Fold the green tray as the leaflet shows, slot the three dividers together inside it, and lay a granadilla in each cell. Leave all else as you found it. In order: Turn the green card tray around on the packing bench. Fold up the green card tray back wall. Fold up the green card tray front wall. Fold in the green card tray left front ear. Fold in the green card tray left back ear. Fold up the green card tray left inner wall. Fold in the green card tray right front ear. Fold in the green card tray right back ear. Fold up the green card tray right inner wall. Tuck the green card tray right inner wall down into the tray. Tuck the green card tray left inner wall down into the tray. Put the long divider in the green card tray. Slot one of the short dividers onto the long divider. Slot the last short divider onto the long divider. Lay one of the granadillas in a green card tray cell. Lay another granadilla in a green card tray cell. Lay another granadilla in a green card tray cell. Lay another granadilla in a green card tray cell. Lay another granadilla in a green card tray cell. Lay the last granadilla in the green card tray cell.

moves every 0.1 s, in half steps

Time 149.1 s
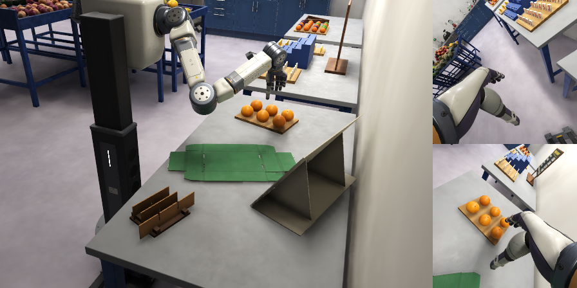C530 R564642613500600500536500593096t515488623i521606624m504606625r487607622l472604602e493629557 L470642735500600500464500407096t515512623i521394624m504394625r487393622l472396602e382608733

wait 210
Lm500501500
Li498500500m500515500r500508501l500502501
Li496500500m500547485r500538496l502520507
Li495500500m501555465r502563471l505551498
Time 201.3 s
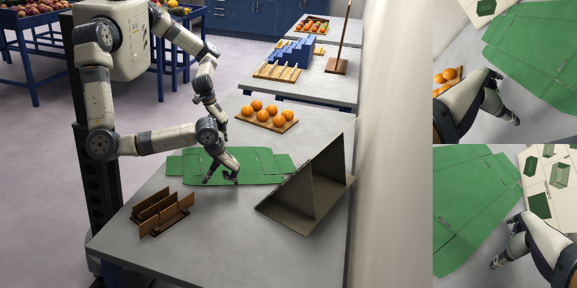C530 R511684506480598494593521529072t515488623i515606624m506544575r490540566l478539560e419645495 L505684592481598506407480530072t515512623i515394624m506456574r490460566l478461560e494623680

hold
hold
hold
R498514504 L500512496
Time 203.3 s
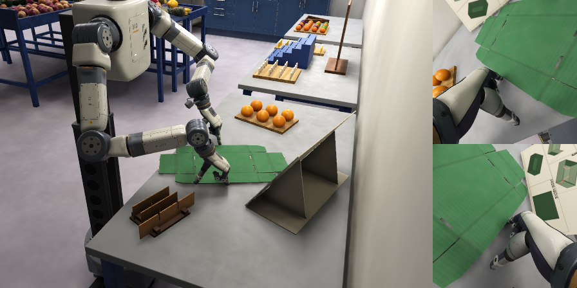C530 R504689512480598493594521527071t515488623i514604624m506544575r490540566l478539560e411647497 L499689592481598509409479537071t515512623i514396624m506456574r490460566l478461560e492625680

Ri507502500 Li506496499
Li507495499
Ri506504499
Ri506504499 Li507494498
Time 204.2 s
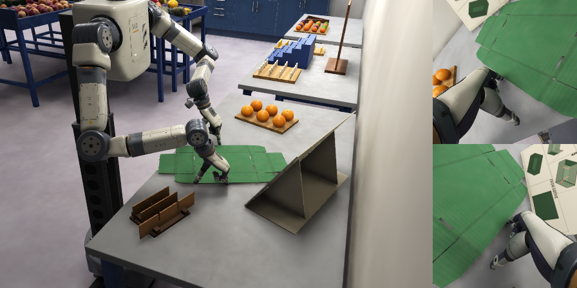C530 R504689512480598493594521527072t515488623i515605624m506544575r490540566l478539560e411647497 L498689592481598509409480536071t515512623i515396624m506456574r490460566l478461560e492625680

Ri507505499 Li507492498
hold
Li508493498
Li508493498
hold
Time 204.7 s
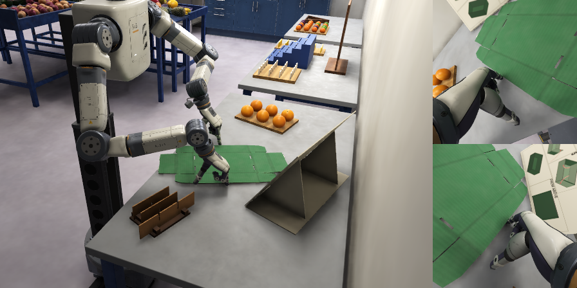C530 R504689511480598493594521527072t515488623i515606623m506544575r490540566l478539560e411647497 L498689593481598509409479536072t515512623i515394624m506456574r490460566l478461560e492625680

hold
hold
hold
hold
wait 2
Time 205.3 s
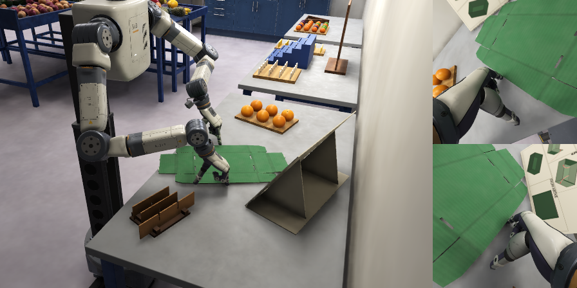C530 R504689511480598493594521527073t515488623i515606623m506544575r490540566l478539560e411647497 L498689593481598509409479536072t515512623i515394624m506456574r490460566l478461560e492625680

Ri507503499
hold
Ri507502499
R498502514 L504500502498508502500i508494498
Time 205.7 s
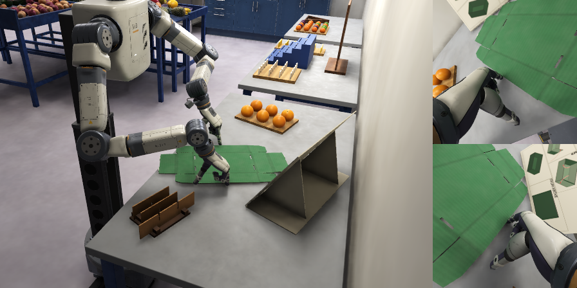C530 R504689511480598493594521527072t515488623i515606623m506544575r490540566l478539560e411647497 L498689593481598509409479536072t515512623i515394624m506456574r490460566l478461560e492625680

R493500523i507501500 L513500511498512502500
R486500538i507499501 L527500527498516500500
R480500551i507497502 L537502540498520500500
R477502559i507495503 L542502550498524502500
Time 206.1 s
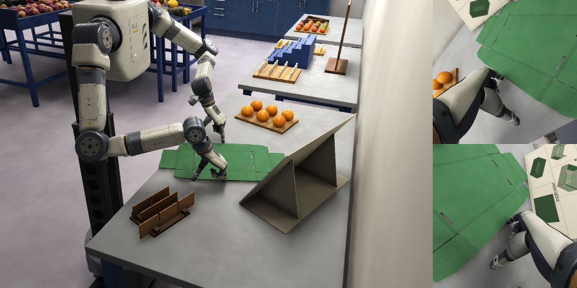C530 R501689517480598493594521526070t515488623i515602624m506544575r490540566l478539560e409648499 L504689599483598510413480544071t515512623i516396624m506456574r490460566l478461560e492622687

R475502561i507496502 L544500549498526502500i507491497
R477502561i507497501 L542500548498524502500i506493497
R477504561i507499501 L543500543498524502500i506494498e501456540
R477504563 L543502543498524502500i505496499
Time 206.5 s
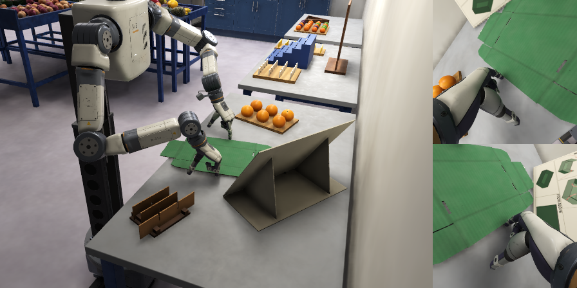C530 R497689527481598493594520527066t515488623i516594626m506544575r490540566l478539560e406650502 L512689609484598513420479556072t515512623i517395623m506456574r490460566l478461560e491614696

R475504565 L543500543498524502500i504498500
R479504559 L536500536498522502500i504499500
R484504550i505505499 L527500529498518502500i504501500
R491504531i504506499 L516502514i503501501
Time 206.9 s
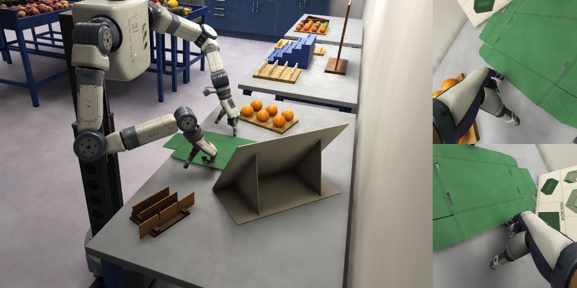C530 R493689536481598493594520527066t515488623i518593627m506544575r490540566l478539560e404652506 L519689617485598514427480565070t515512623i517399624m506456574r490460566l478461560e490608702

Ri504507498 L506502503500506500500i503502501
Ri503508498
Li502501501
Ri502508499 Li502501501
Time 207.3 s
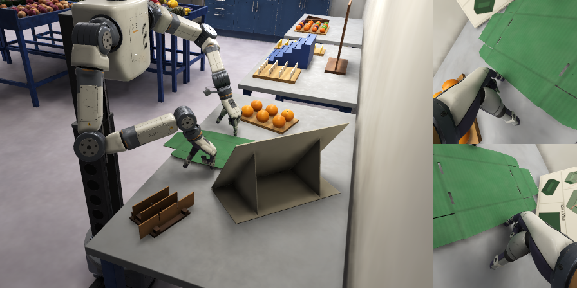C530 R493689537481598494594520528066t515488623i517594626m506544575r490540566l478539560e404653507 L520689617486598514427480566068t515512623i517401626m506456574r490460566l478461560e490607702

Ri502507499 L496502498i502501501
Li502501500
Ri502507498
Ri501507498 Li502499500
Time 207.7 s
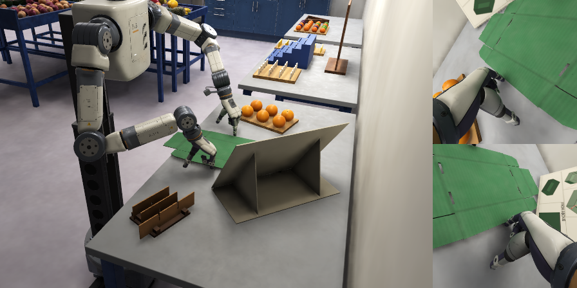C530 R493689537481598494594520528066t515488623i517594626m506544575r490540566l478539560e404653507 L520689617486598514427480566068t515512623i516403626m506456574r490460566l478461560e490607702

Li501499500
Ri501507499
R500502504i501506499
Li502498499
hold
Ri502505499 Li502498500
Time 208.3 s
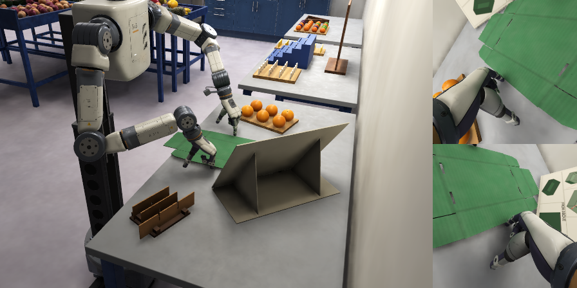C530 R492689537480598494594521528067t515488623i516595626m506544575r490540566l478539560e404653507 L520689617486598514428480566068t515512623i516402625m506456574r490460566l478461560e490607702

Li502500501
Ri502504500
R500502500 L500500500i502499500
R497498494 L501498508
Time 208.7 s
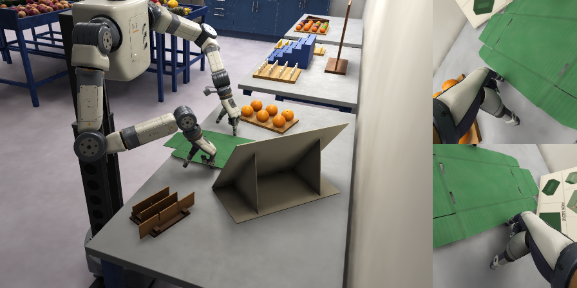C530 R492689537480598494594521528067t515488623i516595626m506544575r490540566l478539560e404653507 L520689617486598514428480566068t515512623i516403626m506456574r490460566l478461560e490607702

R495490489i501504499 L504490514500502502500i501498499
R496476484 L506476515i500497499
R508470485496498496500i499505499 L495468494500504498500i499494498
R543480485488492485500i498506498 L472476445497510490500i498494499
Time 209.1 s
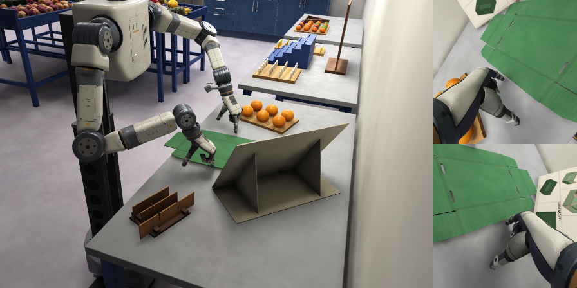C530 R492685535481598493594520529070t515488623i517601625m506544575r490540566l478539560e404652505 L520685619485598514429480567070t515512623i517399625m506456574r490460566l478461560e489605704

R575494483479488478500i499505499 L450490399496518484500e526534445
R592504481475486473500i499502499 L439498374494520483500i499498500e531548422
R594504481475486473500 L441500372494522483500
R592504481475486471500 L437500374494520483500
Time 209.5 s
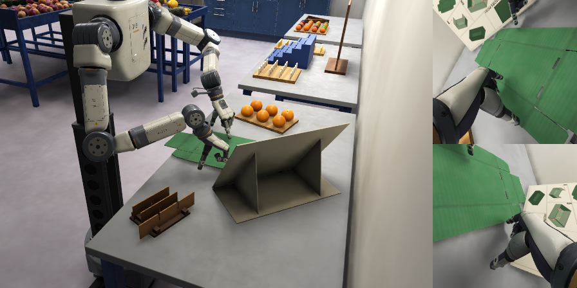C530 R509685531498597478593510535072t515488623i515605624m506544575r490540566l478539560e412651505 L510684597498599512436490576071t515512623i515395624m506456574r490460566l478461560e495613692

R587504482475486473500 L438502382494520483500
R574508479479488476500 L446506395494518485500e510546410
R562510475484490482500 L458516414496516486500e505536423
R541512473 L476528446
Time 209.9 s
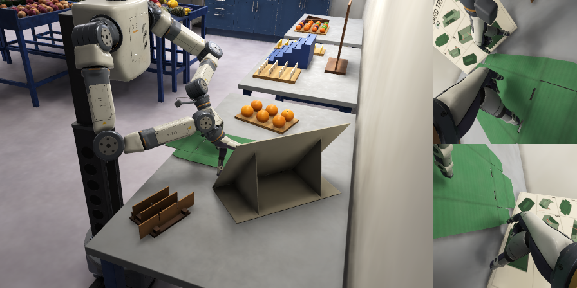C530 R525686526515592464591501542072t515488623i515606624m506544575r490540566l478539560e420650505 L500685576510599508445499584071t515512623i515396624m506456574r490460566l478461560e497622674

R522510477 L487536477498504496500
R507506487500500498500 L497536494
L498530500
L500528502
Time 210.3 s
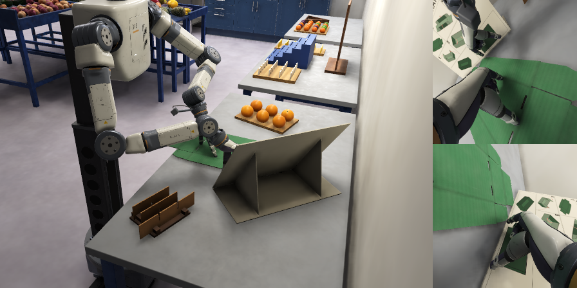C530 R528687523517591463591500542072t515488623i515606624m506544575r490540566l478539560e421650504 L499691573512599507447501585071t515512623i515396624m506456574r490460566l478461560e495626671

L500528502i501498499
L502530502i501497499
L501530506
L501530508t503496502i503496499
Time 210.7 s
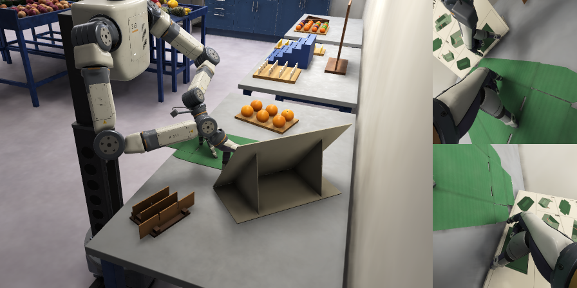C530 R527687523518591463591500542072t515488623i515606624m506544575r490540566l478539560e421650504 L499692572513599506447501585074t512516622i513396624m506456574r490460566l478461560e494627670

Lt504495502
Lt505494502i504497499
Lt506493503
R504502498 Lt507492503i505500500
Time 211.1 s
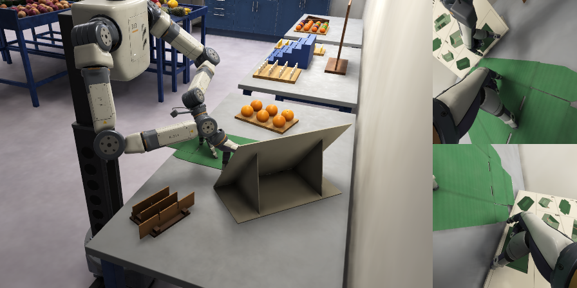C530 R527687523517591463591500542072t515488623i515606624m506544575r490540566l478539560e421650504 L499692572513599506447501585077t512517621i514392623m506456574r490460566l478461560e494627670

Lt508491504
Lt508489504i505501501
Lt508488504i504502501
Lt508487504
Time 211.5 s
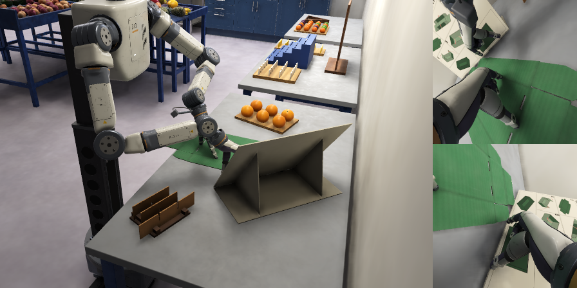C530 R527687523517591463591500542072t515488623i515606624m506544575r490540566l478539560e421650504 L499692572512599507447501585078t514517621i515392623m506456574r490460566l478461560e495627670

Lt508487504i504503501
R504502500 Lt507486505i503504502
R506504499 Lt507485505
Lt507484505i503505502
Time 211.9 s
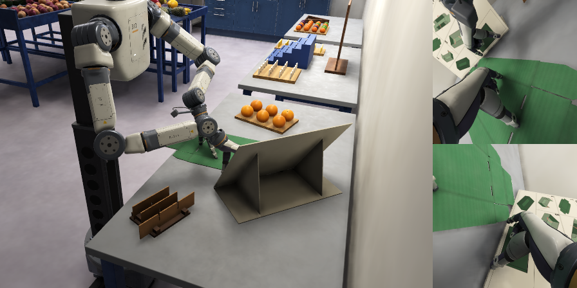C530 R527687523517591463591500542072t515488623i515606624m506544575r490540566l478539560e421650504 L499692572512599507447500585077t515516622i516391623m506456574r490460566l478461560e495627670

Lt507484505
Lt507484505i503507503
Li502508503
L501530508500500500500t507484504i502509503
Li502510503
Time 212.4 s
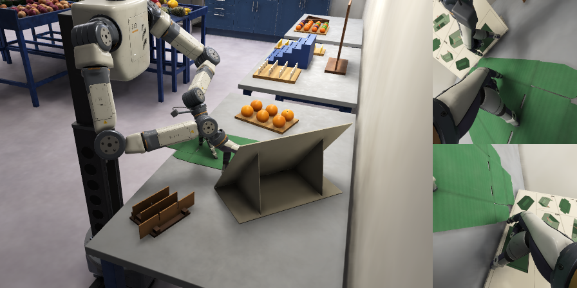C530 R528687523518591463591500542072t515488623i515606624m506544575r490540566l478539560e421650504 L499692572512599507447500585076t515514622i516391622m506456574r490460566l478461560e495627670

Lt507483505i502510504
Li501511504
Lt506482504i501511504
Li501512504
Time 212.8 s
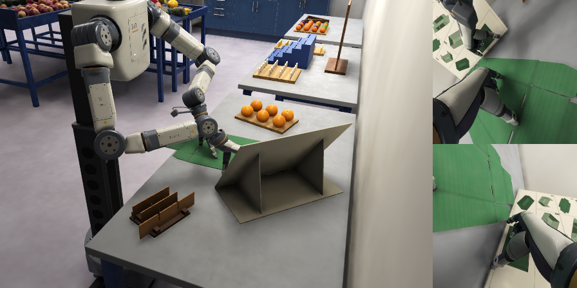C530 R528687523518591463591500542072t515488623i515606624m506544575r490540566l478539560e421650504 L499692572512599507447500585074t516514623i516392623m506456574r490460566l478461560e495627670

Lt506482504
Li502511504
Li502511504
R506502497
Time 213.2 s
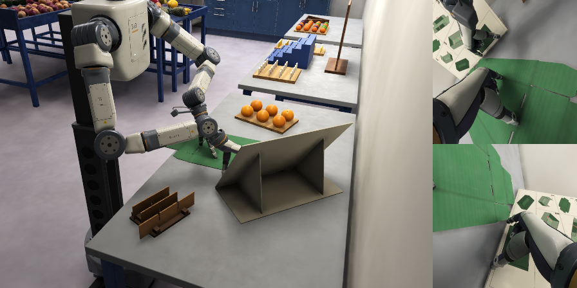C530 R527687523518591463591500542072t515488623i515606624m506544575r490540566l478539560e421650504 L499692572512599507447500585073t516513623i515394624m506456574r490460566l478461560e495627670

R509502495
R511502493 Lt506482504i502510503
R513504490 Lt505482504
R515504490
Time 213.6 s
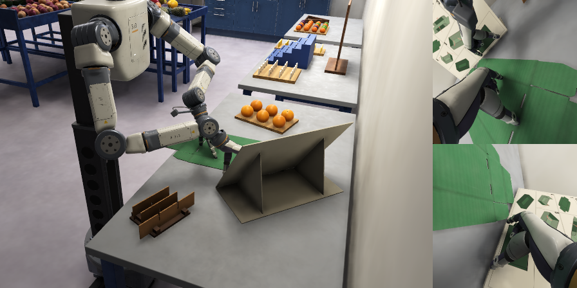C530 R529687522517591463591500542072t515488623i515606624m506544575r490540566l478539560e422649504 L499691572512599507447500585072t516513623i515395624m506456574r490460566l478461560e495627670

R515502490
R513502490
R511504489
R511504487
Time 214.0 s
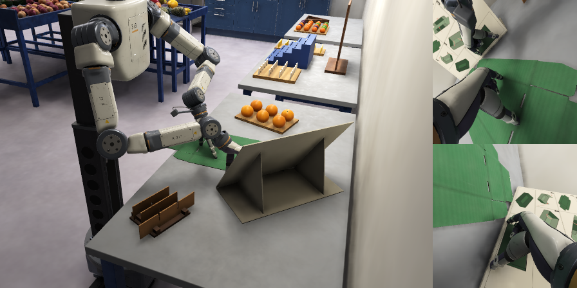C530 R531687520517591463591500542072t515488623i515606624m506544575r490540566l478539560e423649504 L499691572512599507447500585071t515512623i515395624m506456574r490460566l478461560e495627670

R509502489 Lt505484504
R511502487500498500500 Lt504485504
R511502487500496500500 Lt504486504
R510504483500494500500 Li502509503
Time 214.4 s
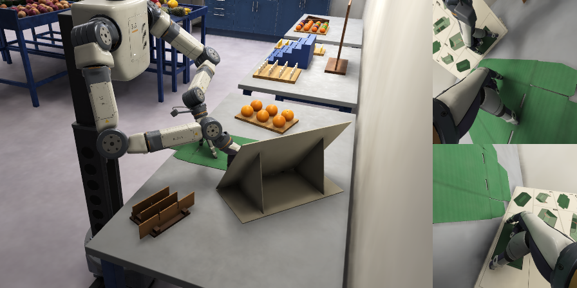C530 R532687519518591464590499544073t517487623i516606624m506544575r490540566l478539560e424648502 L499691572512599507447500585071t515512623i515395624m506456574r490460566l478461560e495627670

R510504483500492502500 L501532508
R512506483498492502500t497501500 Lt505487503
R512506483498494500500t496502500i498499500
R512506483500494500500t495502500
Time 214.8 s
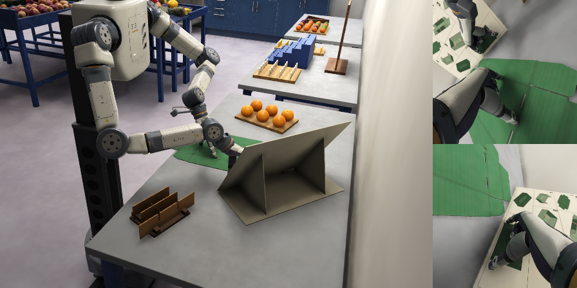C530 R533687517520591464588500548074t518486622i516606624m506544575r490540566l478539560e425646500 L499691572512599507447500585071t515512623i515395624m506456574r490460566l478461560e495627670

R512506483500494500500
R512506481500492500500t495504501 Li502508503
R512506481500492500500t495504501
R514506480500492502500t494505501i498499500 Lt505487503
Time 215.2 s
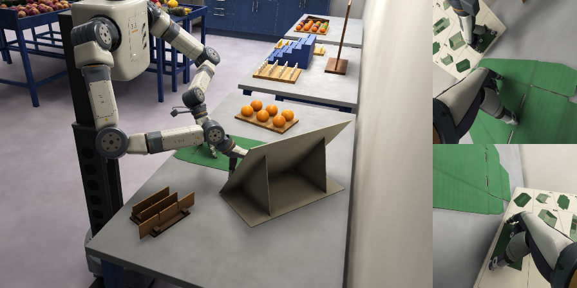C530 R534687515522591466585499552074t517486622i516606624m506544575r490540566l478539560e425645497 L499691572512599507447500585071t515512623i515396624m506456574r490460566l478461560e495627669

R514506482500494500500i498498500 Li502507502
R514506482498494500500t494505501i498496501 Lt505488503
R514506480498492500500t494505501i498495501 Lt505489503i502506502
R514506480498492500500t494506501i498494502
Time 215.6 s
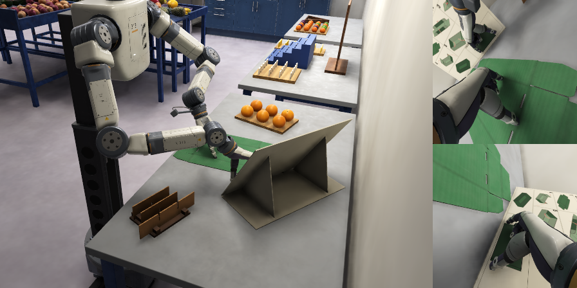C530 R535686513523591466583500556073t516486622i515605624m506544575r490540566l478539560e426643495 L499691572512599507447500585071t515512623i515396624m506456574r490460566l478461560e495627669

R514506480500492500500i498493502 Lt505489503i502505502
R514506480500494500500i498493502
R514506482500494500500t494507501i499493502 Lt505490503i502505502
Ri499493501 Lt506490503i502505502
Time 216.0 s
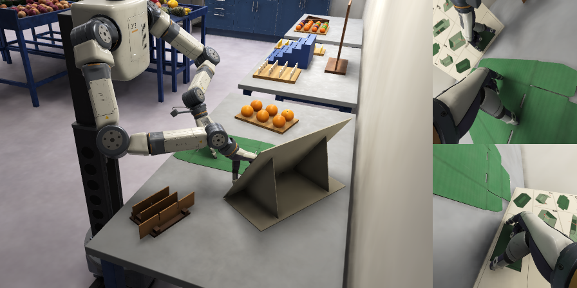C530 R536686511525591468580499559071t515487622i515602625m506544575r490540566l478539560e427641494 L499691572512599507447500585071t515512623i516395624m506456574r490460566l478461560e495627669

hold
R507508489
hold
Ri499495501 Li501505501
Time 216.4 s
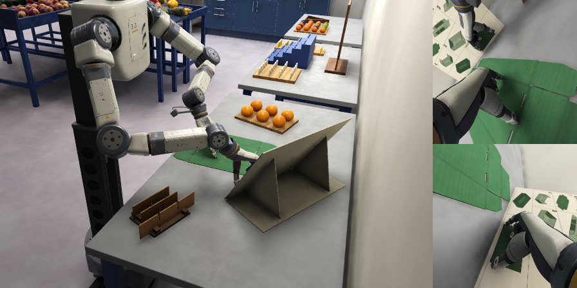C530 R537686511525591468580499560068t513489623i515599625m506544575r490540566l478539560e428641493 L499691572512599507447500585071t515512623i516395624m506456574r490460566l478461560e495627669

Rt498504500
Ri499494501
Ri499494501 Li501504501
Rt500502500i499494501
Rt501500500i499494501 Li501503501
hold
Rt502496500i500494501
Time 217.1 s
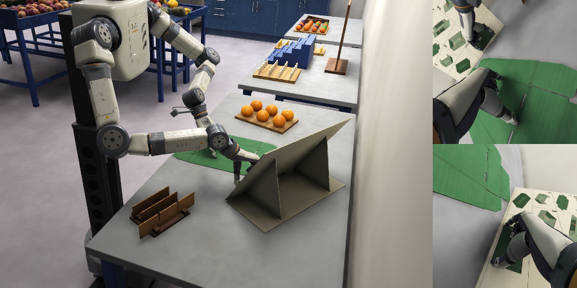C530 R537686510526591468580499560063t513492623i515596626m506544575r490540566l478539560e428641493 L499692571512599507447500585071t514512623i516396624m506456574r490460566l478461560e495627670

Rt502496500 Lt507490502i501502500
hold
Rt501498500 Li500501500
Lt507490503i500500499
Ri500497501 Li500499499
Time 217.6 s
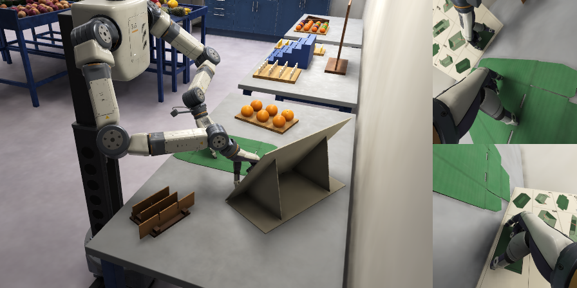C530 R537686510526591468580499560067t515487623i515594626m506544575r490540566l478539560e428641493 L499692571512599507448500585071t514512623i515395624m506456574r490460566l478461560e495627670

hold
Lt508491502i501498499
Ri500498500 Li501498499
Ri500499500
Lt508492502i500497498
Ri499500500
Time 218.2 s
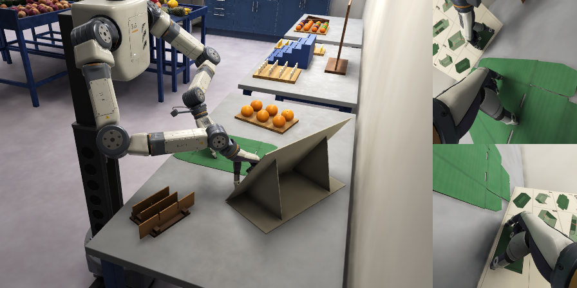C530 R537686510525591468580499560067t515487623i515594626m506544575r490540566l478539560e428641493 L499692572512599508448499585072t514512623i515394623m506456574r490460566l478461560e495627669

hold
Ri499500500 Lt508493502i500497498
Li501496498
Ri500501500
Lt507494502i501496498
hold
Ri500501499 Lt506494501i501495497
R507506495500498502500i500501499
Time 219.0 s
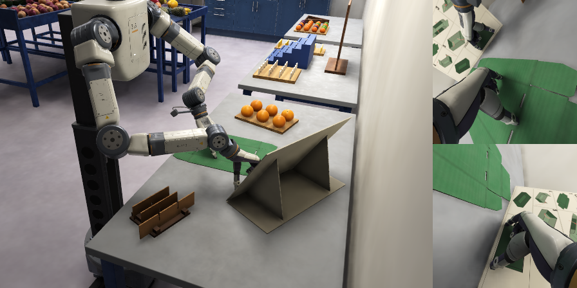C530 R537687510525591468580499560068t515487623i516596626m506544575r490540566l478539560e428641493 L499692572512599508448499585072t514512623i515393623m506456574r490460566l478461560e495627669

R511506491500494502500i500502499
R513504488500492502500 Lt505495501
R515504486498494500500i499500500 Li501496498
R515506486498494500500 Lt505497500i501496498
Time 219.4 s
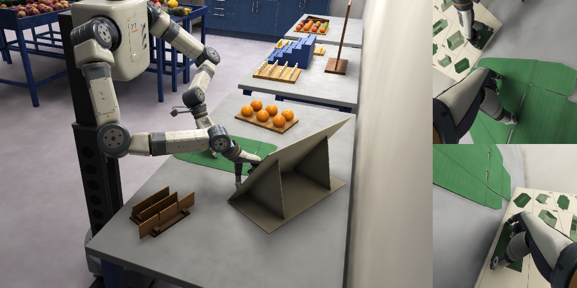C530 R538686509527591469576499564068t515487623i517597626m506544575r490540566l478539560e429639492 L499692572511599509447499585071t514511623i515392623m506456574r490460566l478461560e495627669

R516506484500494500500i497499500 Lt505497500
R516506484500494502500i497498500 Lt505498500
R516506482500494502500 Lt506497501
R518508480498494500500t498502501i496498501
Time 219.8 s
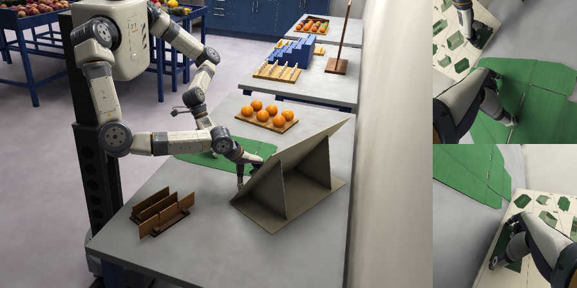C530 R540686507528592471573500568069t518486622i517596626m506544575r490540566l478539560e431638490 L499692572511599509447498585072t514511622i515391622m506456574r490460566l478461560e495627669

R518508480498494500500i496497501 Lt505497501i502497498
R518508480500494500500t496502500i496497500 Li502497499
R518508480500494500500t495502500i496498499 Li502498499
R518508480500494500500i496499499
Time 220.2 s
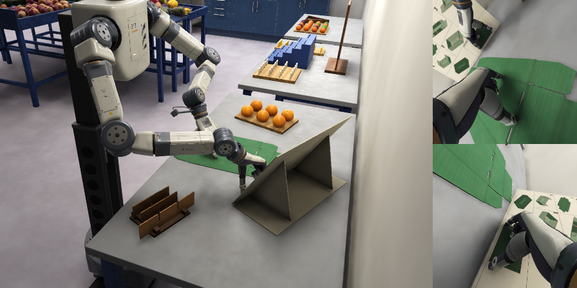C530 R541686506529592472570500572069t518486622i516596626m506544575r490540566l478539560e433636490 L499691572511599509447498585071t513509622i515390622m506456574r490460566l478461560e495627669

R518508478498494498500t494504501i496500500
R520508480500494498500t493504501 Li501500500
R520508480500494498500t492504501i497499500 Li501501500
R518508482500494500500t492504500
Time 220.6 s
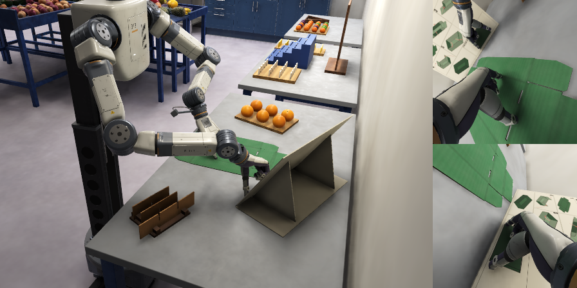C530 R543686504530591473567500575068t518487623i514597626m506544575r490540566l478539560e435635489 L499691571511599509447498585071t513509622i516391622m506456574r490460566l478461560e495627669

Rt492504500i498500499 Li501501500
Rt491504500
Ri499499500 Li500501500
hold
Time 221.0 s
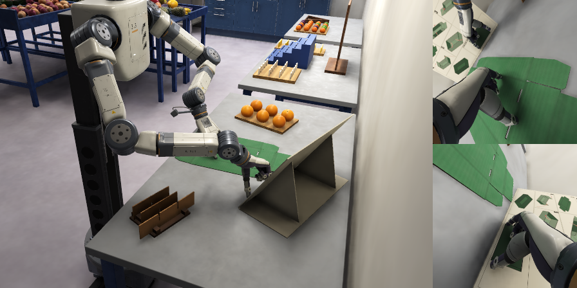C530 R544687503530591473566500575067t515489623i513599625m506544575r490540566l478539560e436634489 L499692571511599509447499585072t513511622i515392623m506456574r490460566l478461560e495627669

Ri501498501
Rt494503500
Rt496503500i502498501
Ri501504500
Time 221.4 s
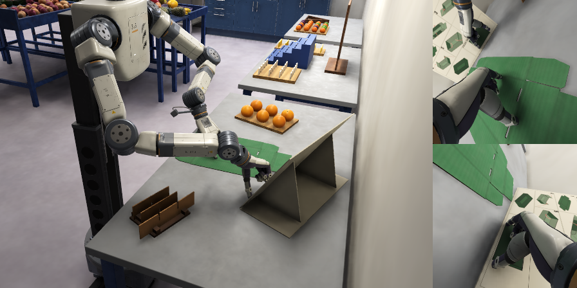C530 R544687503530591473566500575065t512491623i515597626m506544575r490540566l478539560e436634489 L499692571511599508447499585072t514512622i515392623m506456574r490460566l478461560e495627669

Rt498502500i501508498
Rt499502500
Rt500502500i500505499
Li502501500
